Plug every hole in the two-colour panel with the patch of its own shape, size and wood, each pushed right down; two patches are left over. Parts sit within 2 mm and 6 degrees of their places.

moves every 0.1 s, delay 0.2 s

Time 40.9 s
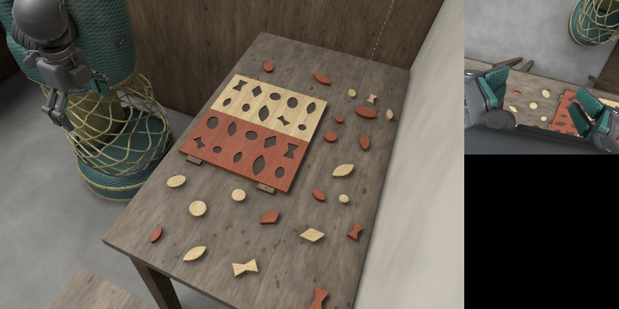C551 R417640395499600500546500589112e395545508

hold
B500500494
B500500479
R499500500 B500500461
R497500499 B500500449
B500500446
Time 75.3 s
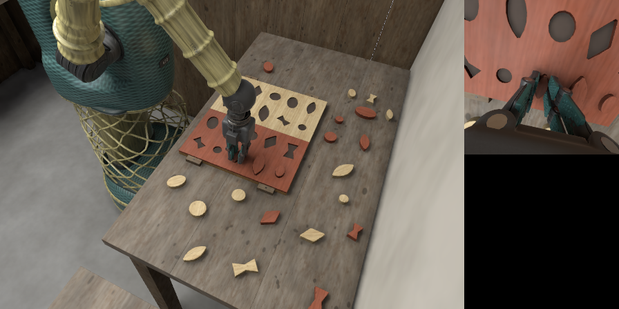C551 R507705415500600501590500456020e434552430

Re498501497
hold
hold
R500498500
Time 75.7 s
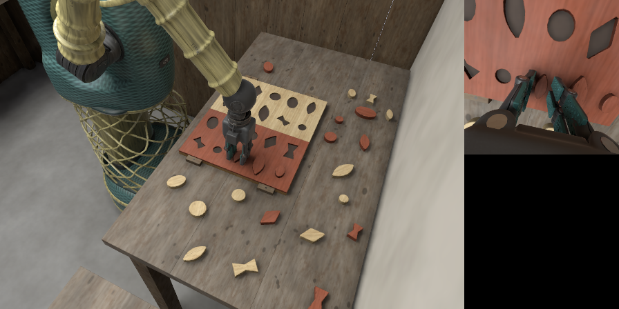C551 R507705415500600500590500456032e434552430

R499492500
R499486500
R500489501500499500500
hold
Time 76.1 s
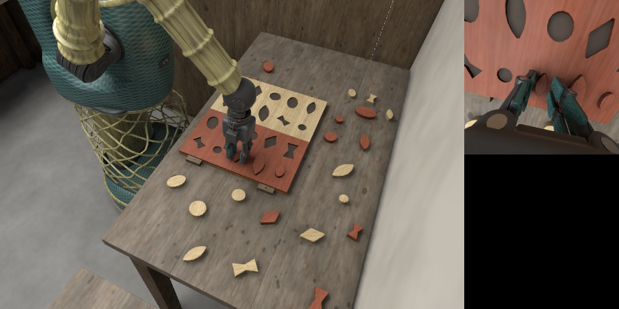C551 R507703415500600500590500456032e433552430

hold
R500500499500500500468
hold
R500500500
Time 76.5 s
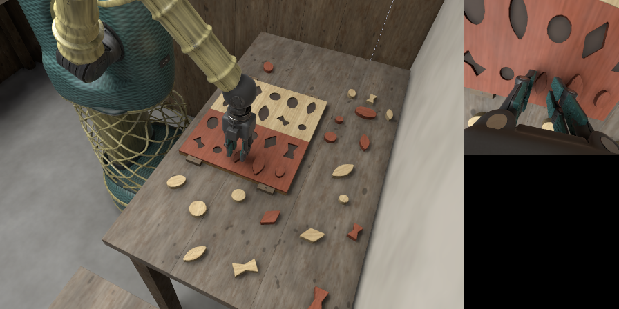C551 R507701415500600500590500457032e431551431

hold
R500501501
R500504501
R500507500
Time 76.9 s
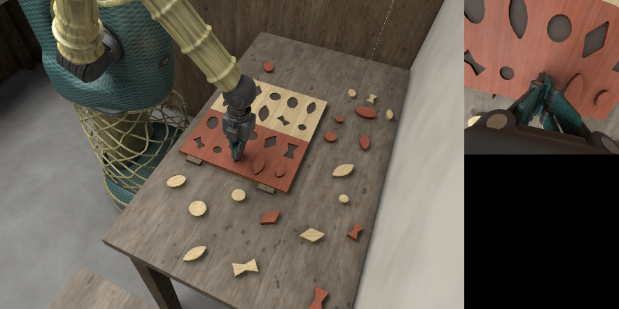C551 R507701415500600500590500457000e431551431

R500508500
R500506500
R500504501
hold
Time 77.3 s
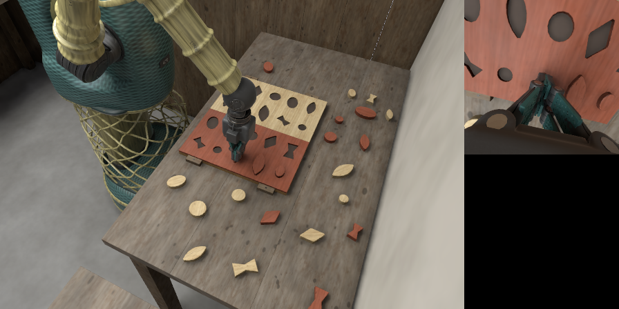C551 R507703415500600500590500457000e433551430

hold
R500498501
R501493501500500500535
R509489505
R519489510
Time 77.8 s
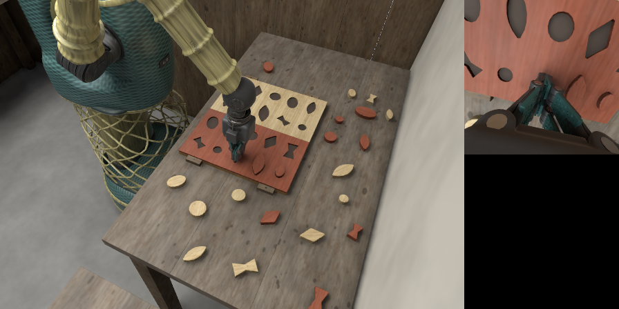C551 R507703415500600500590500457000e433551431

R530491515
R538492518e521505508
R542493520
R543495521
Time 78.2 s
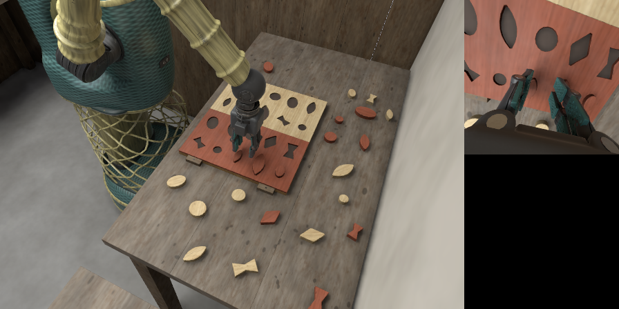C551 R515699419500600500590500457041e436551434

R545496522
R544497522
R544499521e527513509
R544500522
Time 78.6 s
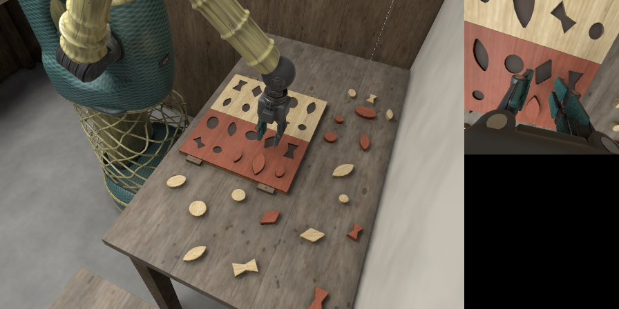C551 R534696429500600500590500457041e448555440

R544501521
R544500522500499499500
R544501521
R544503521e529521510
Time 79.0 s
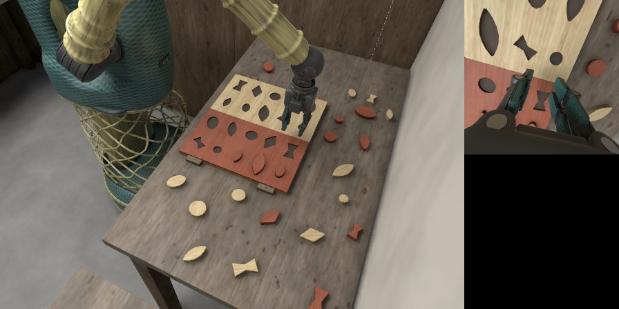C551 R554696438500600500590500457041e461561446

R544505521
R543506520
R541507521
R537508519
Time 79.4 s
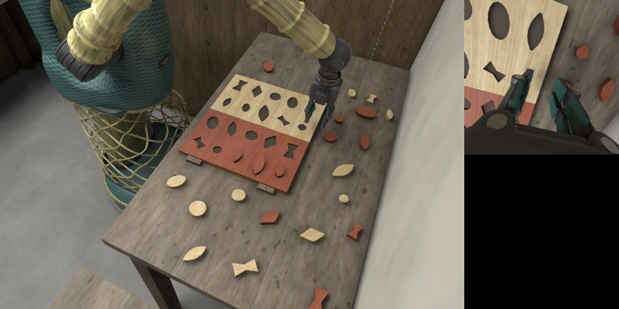C551 R573697448500600500591500458041e474571452

R530508514
R522508510
R514506507
R508505504e505508498
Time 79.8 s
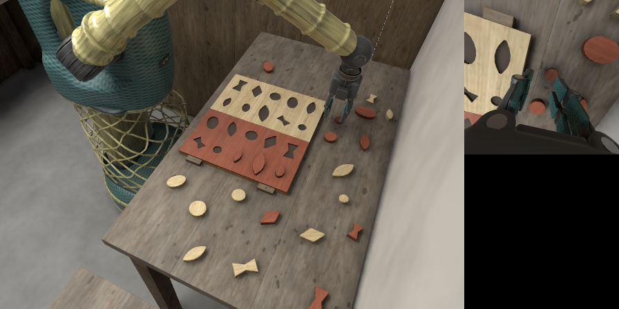C551 R589701456500600500591500458041e486581458

R504502501e502504496
hold
hold
hold
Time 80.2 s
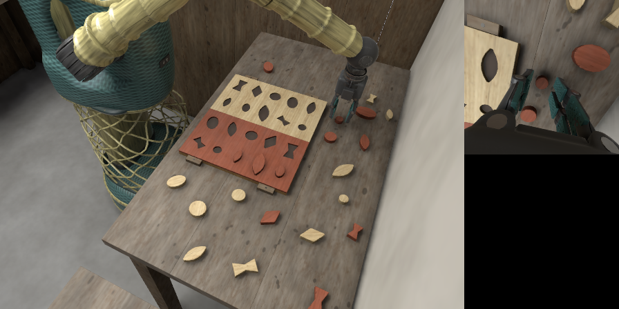C551 R594703458500600500591500458041e489585458

hold
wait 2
R499500500
hold
hold
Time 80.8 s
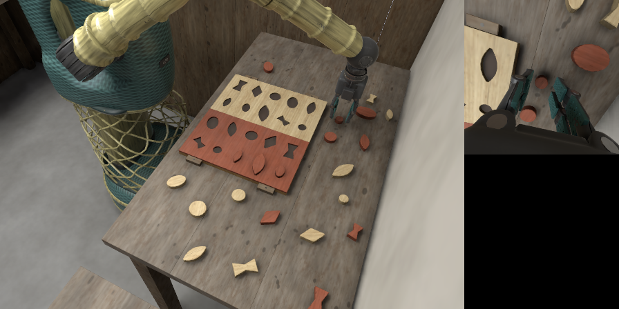C551 R594703458500600500591500458041e489585458

hold
R500504500
R500508499
R500511499
R500510500
R499507500
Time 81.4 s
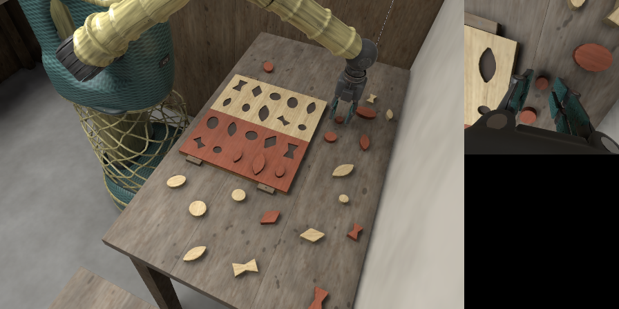C551 R594705458500600500591500458041e489586458

R499503500
R500501500
R500500501500500500460
R500500501
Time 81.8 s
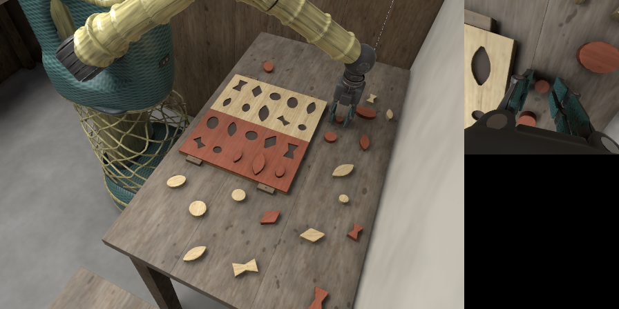C551 R594708458500600500591500458041e490587458

hold
hold
hold
R500501500
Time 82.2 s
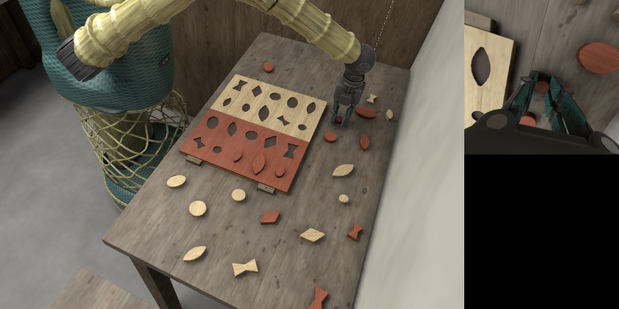C551 R594708458500600500591500458024e490587458

hold
R500502500
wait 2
R500494500
R498486499
R490482497
R480484494
R470486489
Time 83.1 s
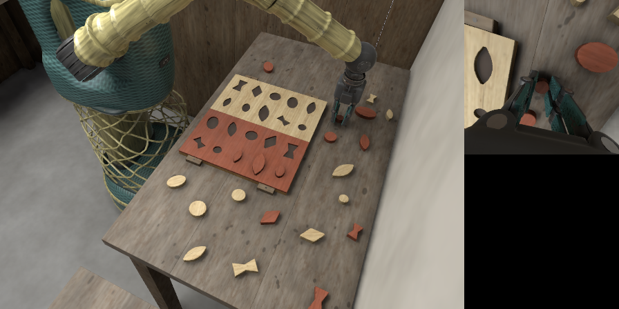C551 R593705457500600500591500458024e489586458

R462487486e472472488
R456488485e469471486
R453490484e468472488
R452492484e467474489
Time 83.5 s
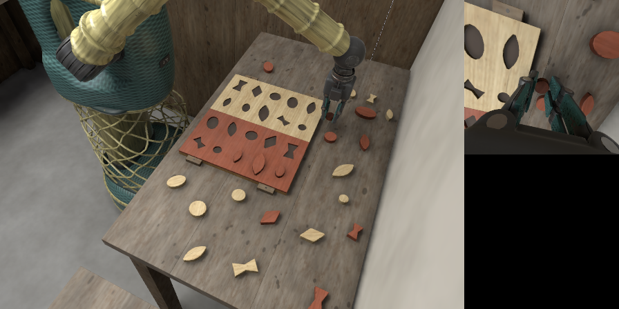C551 R581699453501600500591499458024e479575455

R452494484e468477489
R453495483
R453496483
R452497483
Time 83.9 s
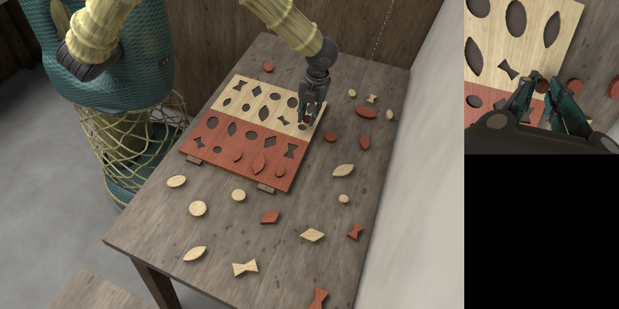C551 R560696446501600500591499458024e465563450

R452498484e468483488
R452500483
R453501483
R453501484
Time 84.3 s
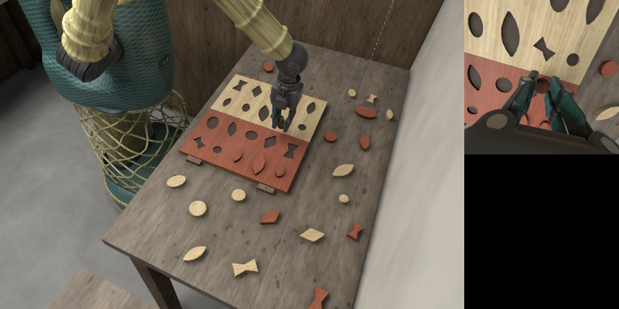C551 R539694438501600500591499458024e450554445

R452501484e468489490
R452502483e468490489
R453504483e470491491
R456505485e473493492
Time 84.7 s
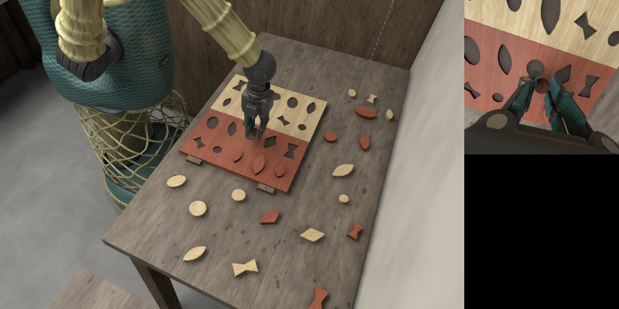C551 R518695431501600500591499458024e436549440

R460505486
R467506488
R475506491
R484506495
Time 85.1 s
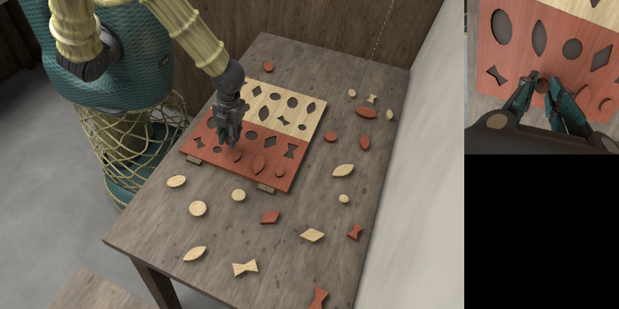C551 R498697423501600500591499458024e423545436

R491504497
hold
hold
hold
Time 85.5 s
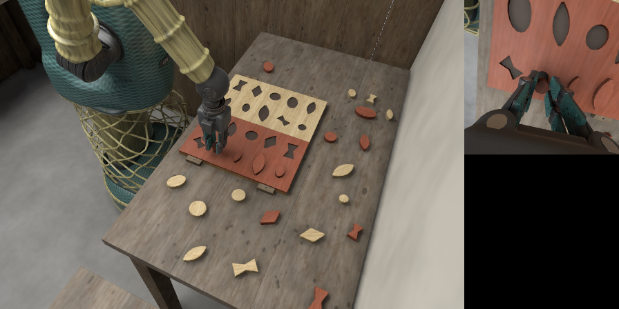C551 R490699420500600500591500458024e419545435

hold
R500500500
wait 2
R501502503
R502504506
R503505506
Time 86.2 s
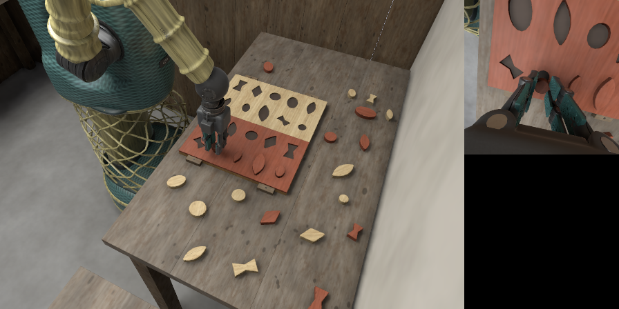C551 R490700420500600500591500458024e419545435

R502506504
R501507502
R500507501500499500500
R500506500500496500500
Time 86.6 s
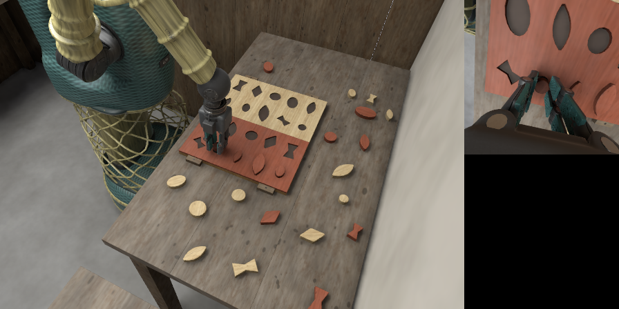C551 R491702422500600500591500458024e423545436

R500505500500495500500
R500505501500503500500e504502498
R501504501500510500500
R500500501500505500500
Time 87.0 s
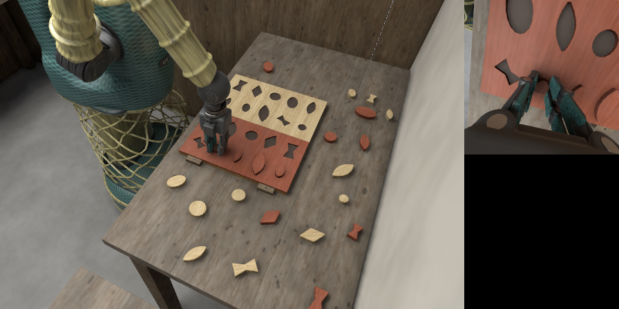C551 R491704422500600500592500461024e424546435

R500499501500497500513
hold
hold
hold
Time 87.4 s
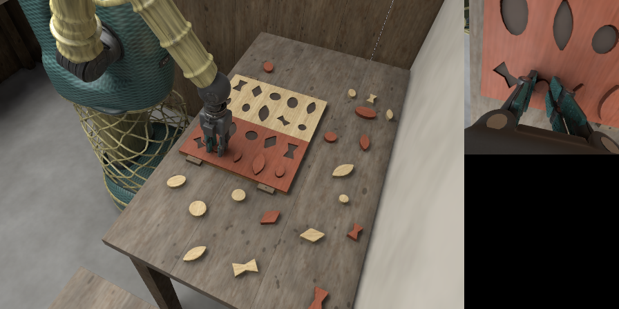C551 R491705423500600500590500457035e425546435

R500498500
R500492500
R500487500500499500500
R500489500
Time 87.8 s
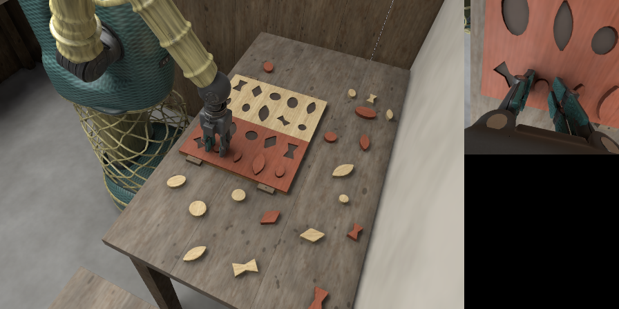C551 R491704423500600500591500458037e425546435

hold
hold
R501501500500500500463
R500500501
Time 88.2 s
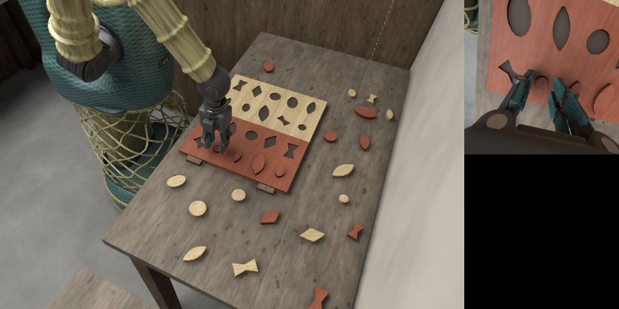C551 R491701422500600500591500458037e421545436

hold
hold
R500500500
R500504500
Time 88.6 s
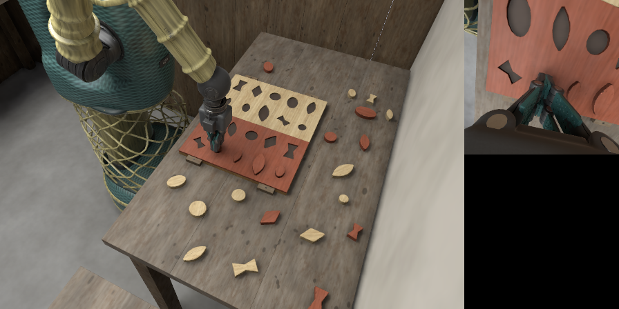C551 R491701423500600500591500458000e422545436

R500507500
R500508500
R500506500
R500504501
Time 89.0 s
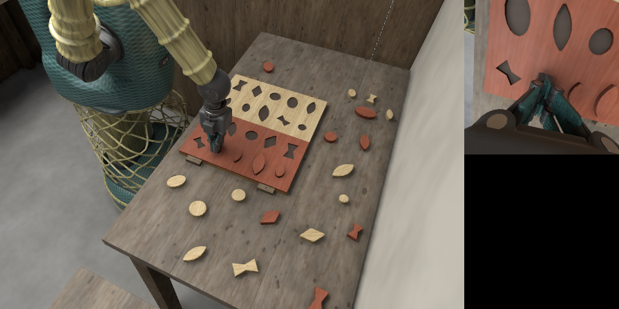C551 R491703422500600500591500458000e423546436

hold
hold
R500498501
R501492499500500500534
R509489493e494500494
